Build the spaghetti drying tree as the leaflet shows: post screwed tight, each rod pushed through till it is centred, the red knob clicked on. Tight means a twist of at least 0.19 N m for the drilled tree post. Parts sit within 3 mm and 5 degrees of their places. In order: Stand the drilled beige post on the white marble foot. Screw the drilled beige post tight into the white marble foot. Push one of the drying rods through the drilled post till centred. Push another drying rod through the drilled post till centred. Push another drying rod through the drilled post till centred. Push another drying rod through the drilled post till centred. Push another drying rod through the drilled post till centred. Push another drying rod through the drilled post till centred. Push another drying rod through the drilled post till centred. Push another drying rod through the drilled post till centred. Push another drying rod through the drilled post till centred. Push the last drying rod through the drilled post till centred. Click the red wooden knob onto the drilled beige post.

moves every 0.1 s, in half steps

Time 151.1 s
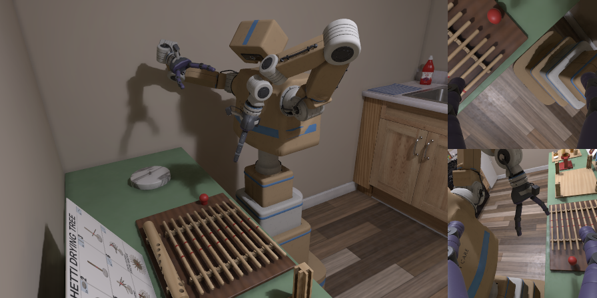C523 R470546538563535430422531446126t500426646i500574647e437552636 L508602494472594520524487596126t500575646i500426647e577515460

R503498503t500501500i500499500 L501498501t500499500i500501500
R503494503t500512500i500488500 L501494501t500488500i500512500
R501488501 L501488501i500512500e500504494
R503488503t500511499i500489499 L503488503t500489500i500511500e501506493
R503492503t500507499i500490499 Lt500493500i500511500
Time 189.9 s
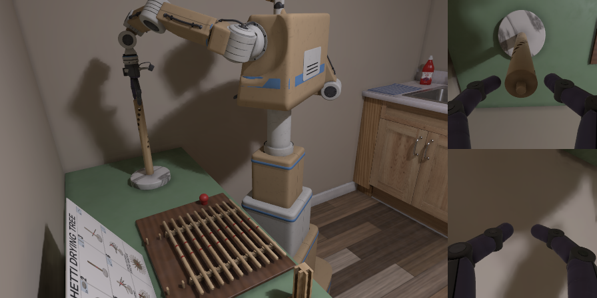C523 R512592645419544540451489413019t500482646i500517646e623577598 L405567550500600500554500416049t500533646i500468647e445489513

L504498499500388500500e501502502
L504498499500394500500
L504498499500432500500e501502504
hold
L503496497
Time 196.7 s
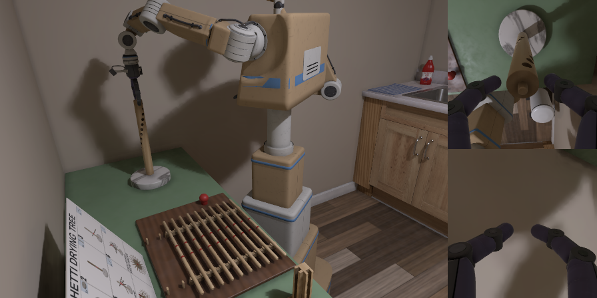C523 R512592645419544540451489413019t500482646i500517646e623576598 L405568550500600500452500588048t500533646i500468647e445490513

L504496499498392501500e504500507
L503498497500390500500e502498506
L503498497500392500500e501500504
L501498497500392500500e501502504
L502496499500392500500
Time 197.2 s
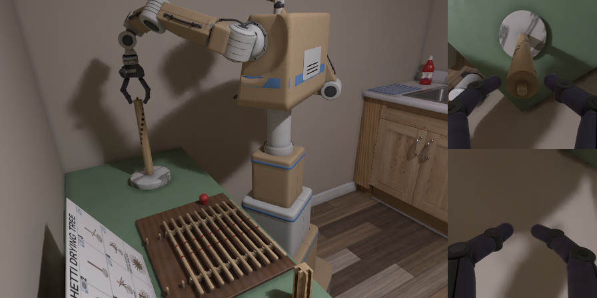C523 R512592645419544540451489413019t500482646i500517646e623576598 L405568550500600500400500508048t500533646i500468647e445489513

L504496499501394502500e499504504
L505498496500392500500e501500502
L503498497500390500500e503498503
L503496497500392500500e502500508
L504498499500390500500e502502506
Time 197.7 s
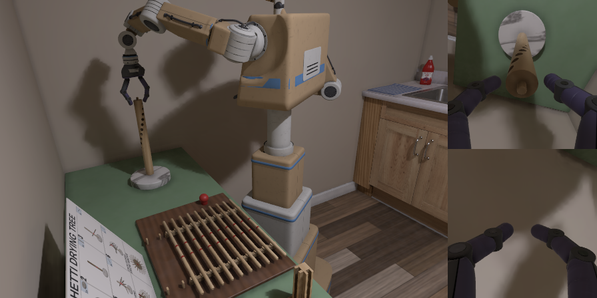C523 R512592645419544540451489413019t500482646i500517646e623577598 L405567550500600500438500422048t500533646i500468647e445489513

L502498499500392500500
L503498497500392500500e500504506
L503498497500390500500e501498502
L503496497500392500500
L503496497500392500500e501502504
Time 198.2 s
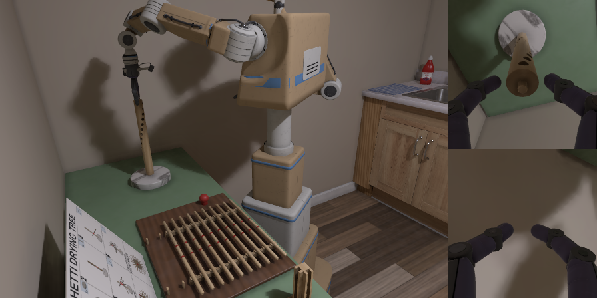C523 R512592645419544540451489413019t500482646i500517646e623576598 L405567550500600500530500405048t500533646i500468647e445490514

L503498497500390500500e503500501
L504498499500392500500e503500501
L504498499500416500500
L502496499501456502500
L503498497
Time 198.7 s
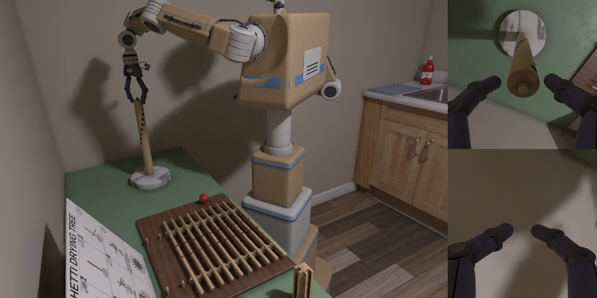C523 R512592645419544540451489413019t500482646i500517646e623577598 L405567550500600500584500445048t500533646i500468647e445490514

hold
L503498497500500500500
hold
hold
Lt500496501i500505500
hold
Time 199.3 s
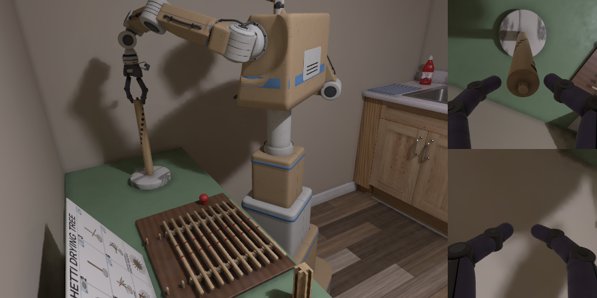C523 R512592645419544540451489413019t500482646i500517646e623577598 L405568550500600500584500445047t500532646i500469647e445490513

Lt500496500i500505500
Lt500494500i500505500
Lt500494500i500505500
Lt500495500i500505500
Lt500500499i500505500
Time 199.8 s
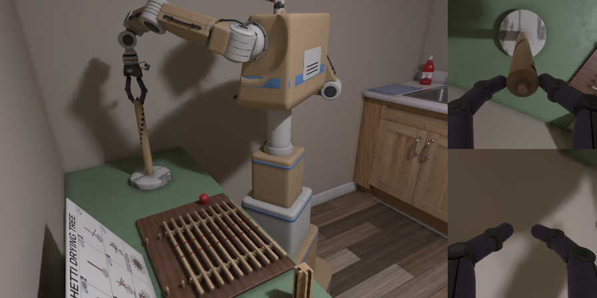C523 R512592645419544540451489413019t500482646i500517646e623577598 L405567550500600500584500445033t500525646i500476647e445490513

Lt500494498i500507498
Lt500484495i500521492
Lt500474490i500533484
L504496499500524500500t500473488i500536481
L504496499500564500500t500473488e507484502
L502496499500594500500i500536482
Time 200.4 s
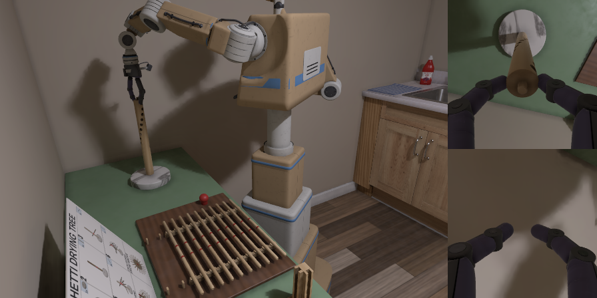C523 R512592645419544540451489413019t500482646i500517646e623577598 L405568550500600500564500423029t500523646i500478646e446489513

L504496499500606500500
L504496499500608500500e503496501
L504496499500608500500
L504496499500608500500e499504504
L504496499500608500500e499508504
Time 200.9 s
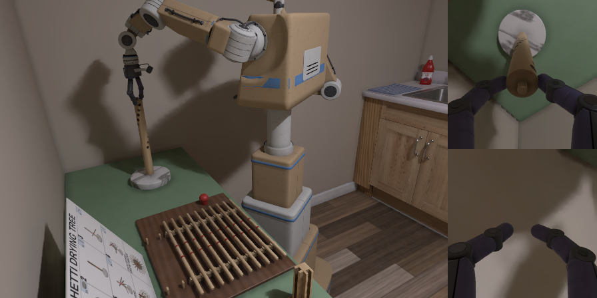C523 R512592645419544540451489413019t500482646i500517646e623576598 L405568550500600500472500404029t500523646i500478646e447486513

L503496497500608500500
L503496497500608500500e502502506
L503496497500608500500e500504506
L503496497500610500500e500504506
L503496497500610500500e500504506
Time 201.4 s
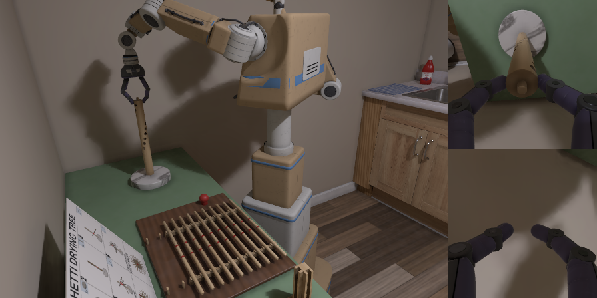C523 R512592645419544540451489413019t500482646i500517646e623577598 L405568550500600500405500470029t500523646i500478646e446486512

L503496497500608500500
L503496497500606500500e501502504
L503496497500608500500
L503496497500608500500e501504502
L503496497500608500500e499508504
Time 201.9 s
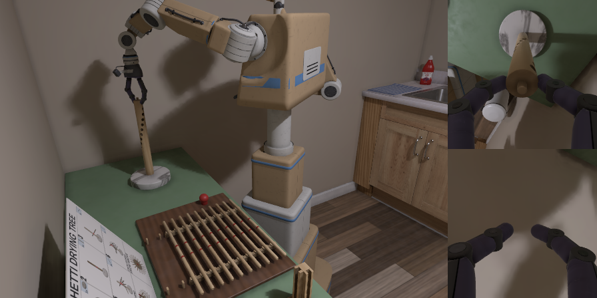C523 R512592645419544540451489413019t500482646i500517646e623576598 L405568550500600500421500562029t500523645i500478646e447486513

L501496496500608500500
L501496497500610500500e502504506
L503496497500608500500e501504502
L501496496500606500500e500504500
L501496497500606500500e501502502
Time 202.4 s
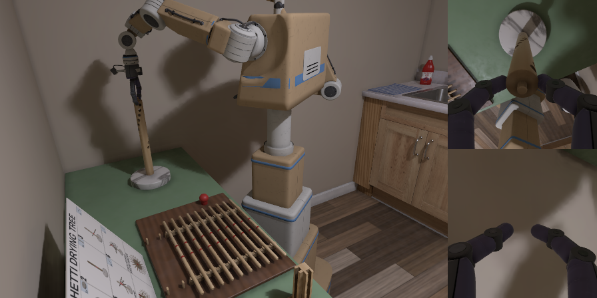C523 R512592645419544540451489413019t500482646i500517646e623576598 L405568550500600500508500600029t500523645i500478646e446487513

L501496497500608500500e501502504
L501496497500606500500e501502504
L501496497500608500500
L501496497500586500500
L501496497500546500500
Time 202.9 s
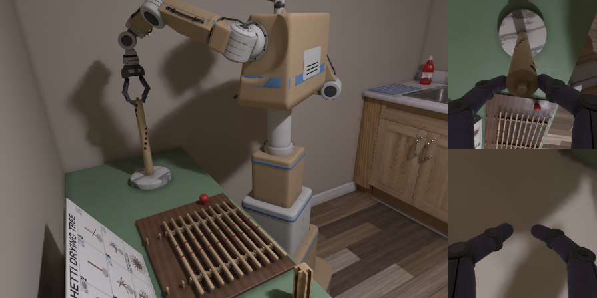C523 R512592645419544540451489413019t500482646i500517646e623576598 L405568550500600499580500560029t500523646i500478646e447485513

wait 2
Lt500480493i500529488
Lt500493498i500510497
Lt500501500i500499500
Lt500503500i500497500
Lt500504500i500495500
Lt500508500i500491500
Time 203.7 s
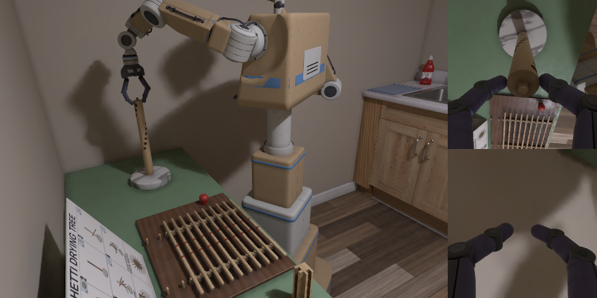C523 R512592645419544540451489413019t500482646i500517646e623576598 L405568550500600499581500558035t500527646i500475646e447485513

Lt500508500
Lt500504500i500495500
hold
hold
L504498499502492499500
L502498499502456499500
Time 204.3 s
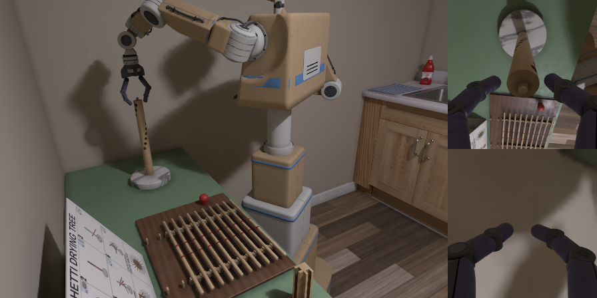C523 R512592645419544540451489413019t500482646i500517646e623576598 L405568550500600500580500560049t500533646i500468647e447485513

L501498497500418500500
L501498497498396501500
L503496497500392500500
L504498499500392500500
L503498497500392500500e500508506
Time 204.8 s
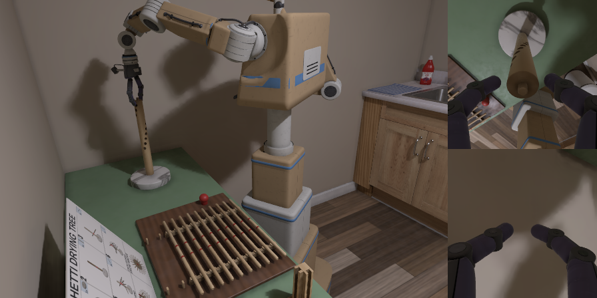C523 R512592645419544540451489413019t500482646i500517646e623576598 L405568550500600500506500600049t500533646i500468647e445489513

L503498497498392501500
L503496497498390501500e503502501
L504498499500392500500
L503498497500392500500e501500502
L503498497500394500500
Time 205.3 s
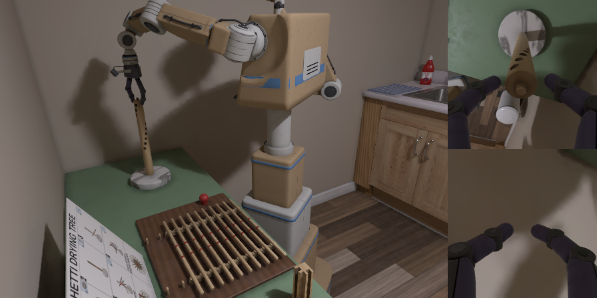C523 R512592645419544540451489413019t500482646i500517646e623576598 L405568550500600500420500560049t500533646i500468647e445490513

L504496499500394500500e503496503
L504498499500392500500
L505498496498392501500e502502506
L503498497500390500500e501502504
L504496499500392500500e503498503
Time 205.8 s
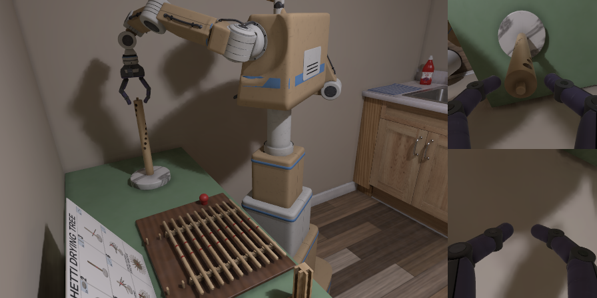C523 R512592645419544540451489413019t500482646i500517646e623576598 L405568550500600500406500467049t500533646i500468647e445490513

L503498497500392500500
L503498497500392500500e499504504
L503498497500392500500
L504496499500392500500e503498503
L504498499500392500500
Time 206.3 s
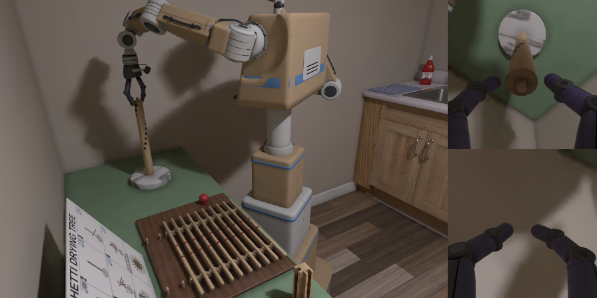C523 R512592645419544540451489413019t500482646i500517646e623576598 L405568550500600500474500404049t500533646i500468647e445490514

L503498497500390500500e501500504
L503498497500390500500e501500502
L503498497500392500500e501500502
L504498499501394502500e501500504
L502498499501400502500
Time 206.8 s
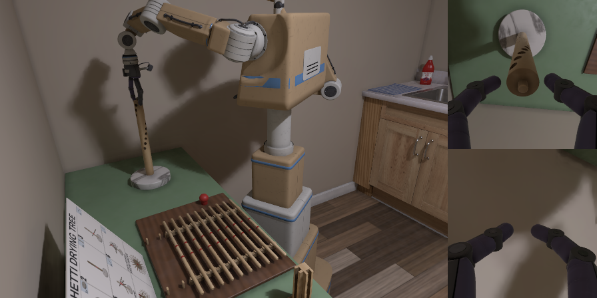C523 R512592645419544540451489413019t500482646i500517646e623576598 L405568550500600500566500425049t500533646i500468647e445490514

L503496497500434500500
hold
L503498497500496500500
hold
hold
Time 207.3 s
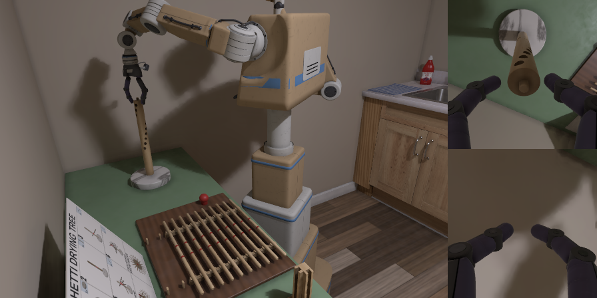C523 R512592645419544540451489413019t500482646i500517646e623577598 L405568550500600500585500447049t500533646i500468647e445491514

L506500498
hold
L506498498
L506498498
hold
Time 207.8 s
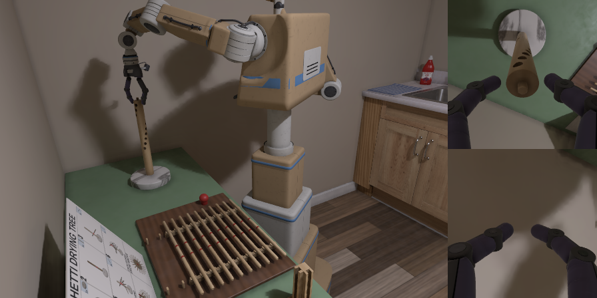C523 R512592645419544540451489413019t500482646i500517646e623577598 L405568550500600500585500447049t500533646i500468647e445491513

hold
Lt500495500i500505500
hold
Lt500495500i500505500
Lt500495500i500505500
Lt500495500i500505500
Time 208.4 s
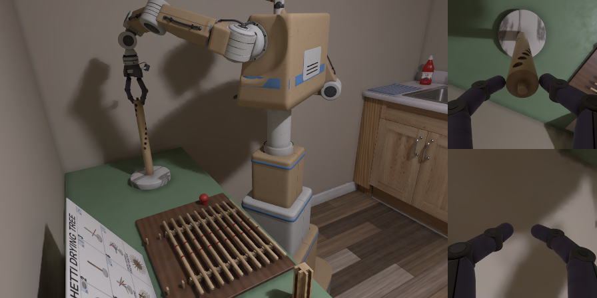C523 R512592645419544540451489413019t500482646i500517646e623577598 L405568550500600500585500447036t500526646i500474647e445491513

Lt500495500i500505500
Lt500499500i500505500
Lt500495498i500507498
Lt500485495i500521492
Lt500475490i500533484
L503498497500508500500t500474489i500536482
L503496497500544500500t500474488i500536482
L504496499500582500500t500474489e506484500
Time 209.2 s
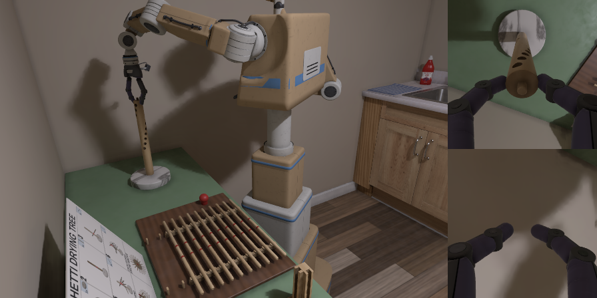C523 R512592645419544540451489413019t500482646i500517646e623577598 L405568550500600500577500436029t500523645i500477646e445490513

L504496499500602500500
L503496497500606500500t500475489
L503496497502608499500e503494501
L503496497500606500500
L503496497500608500500e501502504
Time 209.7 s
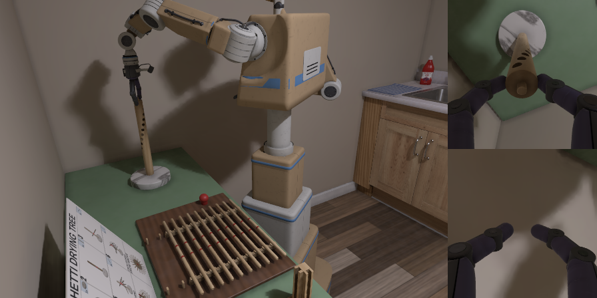C523 R512592645419544540451489413019t500482646i500517646e623577598 L405568550500600500503500400029t500522645i500477646e446486512

L503496497500606500500e499506504
L503496497500606500500
L503496497500608500500e501502504
L503496497500610500500e500508506
L503496497500610500500
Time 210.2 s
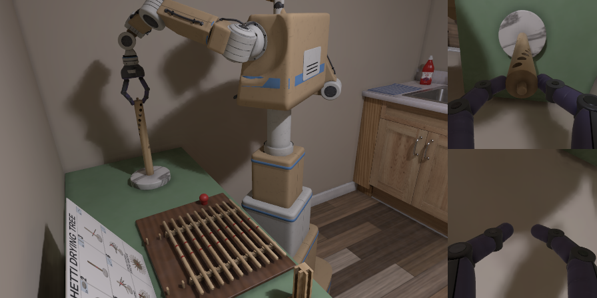C523 R512592645419544540451489413019t500482646i500517646e623576598 L405568550500600500414500450029t500522645i500477646e446487512

L503496497500608500500e502502506
L503496497500606500500e500506506
L503496497500608500500e499506504
L503496497500610500500
L503496497500606500500e502502506
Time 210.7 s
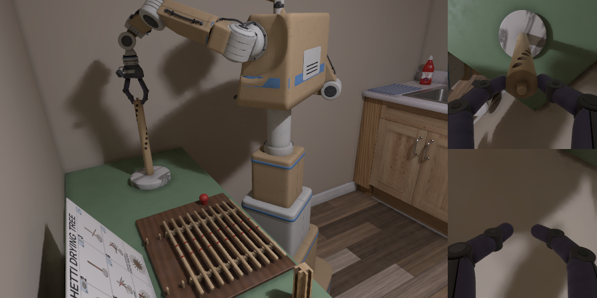C523 R512592645419544540451489413019t500482646i500517646e623576598 L405568550500600500410501544029t500522645i500477646e446486513

L503496497500606500500e499510504
L501496497500608500500
L501496497500608500500e503500503
L503496497500610500500e501504502
L501496497500606500500e500506500
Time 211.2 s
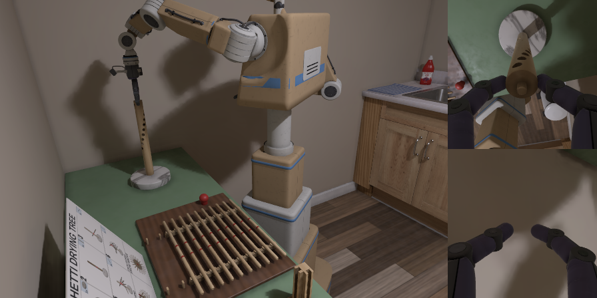C523 R512592645419544540451489413019t500482646i500517646e623576598 L405568550500600500485500599029t500522645i500477646e446487513

L501498497500608500500e501504502
L501496497500606500500e501502504
L501496497500608500500
L501498497500602500500
L501496497500566500500
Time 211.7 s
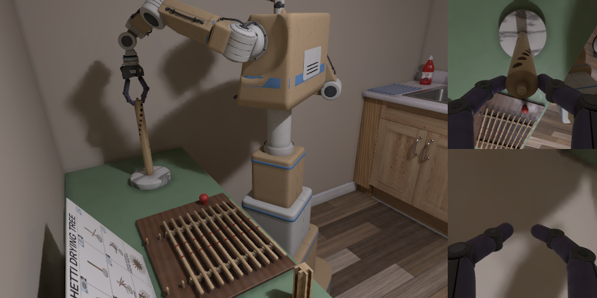C523 R512592645419544540451489413019t500482646i500517646e623576598 L405568550500600499572500570029t500522645i500477646e447485513

L501496497500526500500
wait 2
Lt500481492i500528488
Lt500493498i500510497
Lt500501500i500499500
Lt500503500i500497500
Lt500504500i500495500
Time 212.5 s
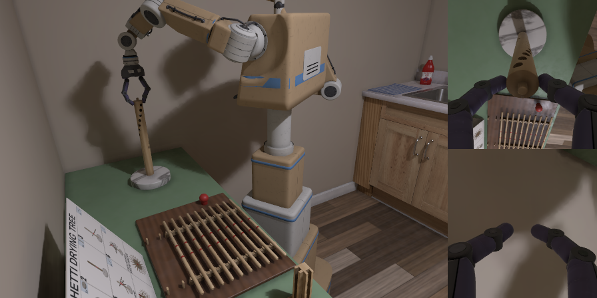C523 R512592645419544540451489413019t500482646i500517646e623576598 L405568550500600499579500561033t500525646i500476646e447485513

Lt500508500i500491500
Lt500508500i500493500
Lt500505500
L503498497500494500500t500501500
L503498497500456500500
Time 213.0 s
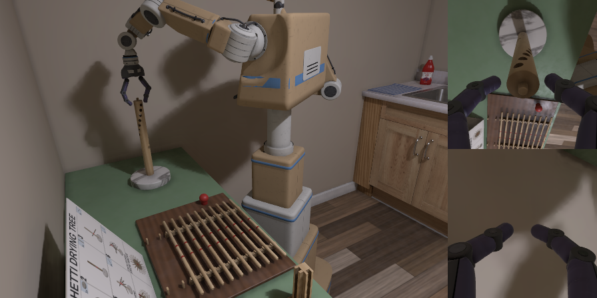C523 R512592645419544540451489413019t500482646i500517646e623576598 L405568550500600499578500562049t500533646i500468646e447485513

L504498499500416500500
L504498499500396500500
L501496497501394502500
L503498497501394502500
L503498497500392500500
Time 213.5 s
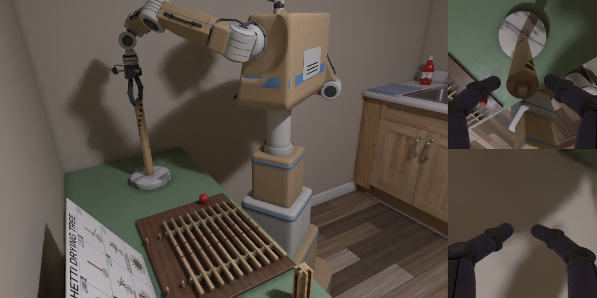C523 R512592645419544540451489413019t500482646i500517646e623576598 L405568550500600500502500600049t500533646i500468646e445489512

L503498497500394500500e501508510
L504498499500392500500e502500508
L504496499500392500500e502500508
L504496499500392500500e502500506
L503498497500394500500
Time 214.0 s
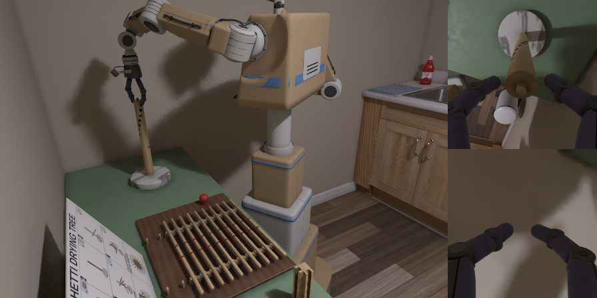C523 R512592645419544540451489413019t500482646i500517646e623576598 L405568550500600500418500558049t500533646i500468646e445490513

L503498497500394500500e501504504
L503498497500394500500e502500506
L504496499500392500500e504496505
L504496499500392500500
L504498499500394500500e500508506
